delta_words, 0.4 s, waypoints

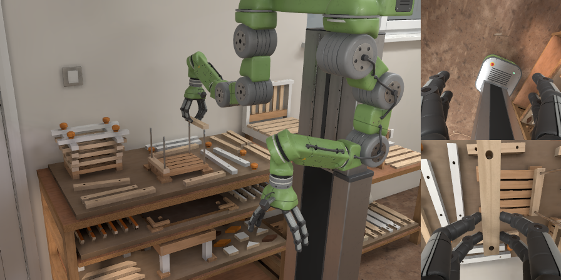R -73 531 1824, -7 99 -7, -86 -10 -50, 24, tips 18 -20 146, 18 20 146, -18 19 146, -18 -20 147. L 186 617 1003, 0 100 0, -77 0 64, 126, tips 18 74 147, 18 -74 147, -18 -74 147, -18 74 147. Base. Camera 770, 0 33 95, 100 -1 0

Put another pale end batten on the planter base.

R down 12 near 1 tipaway 0 close 15t500508497i500489497m500488496r500513496 L left 1 tipaway 0 B500500500
